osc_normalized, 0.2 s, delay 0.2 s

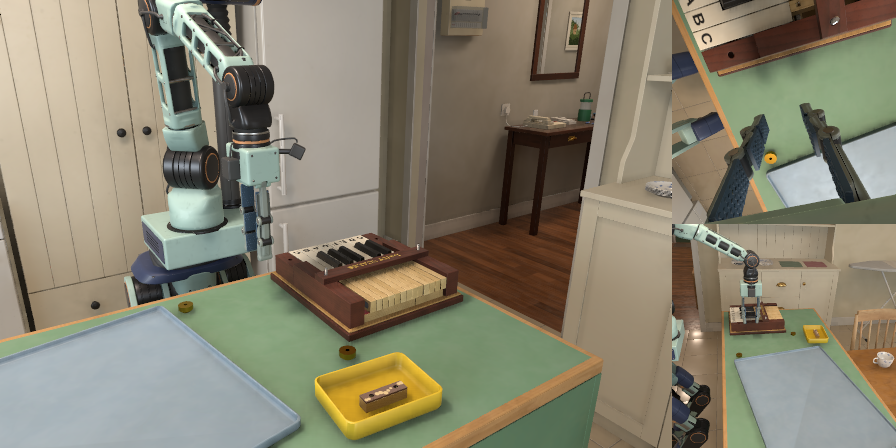R 435 -19 132, 0 0 -100, 100 -1 0, 45. Base. Camera 1254 -379 472, -79 52 -32, 55 84 0

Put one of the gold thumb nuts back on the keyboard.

[-0.139, -0.263, -0.144, 0.010, -0.010, -0.002, 0.35, 0.000, 0.000, 0.000]
